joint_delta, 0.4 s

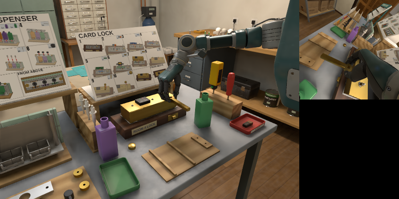R joints 74 28 -87 78 111 -61 -52, 534 22 927, -13 1 -99, -5 100 1, 19, tips 14 30 124, 23 63 126, 6 65 125, -10 42 56, -22 41 51. Torso joints 753. Camera -85 472 1288, 78 -44 -44, -50 -87 -1

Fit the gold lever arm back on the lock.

R528402549239550364390485t505534486i497482493m500484493r500502499l501500500
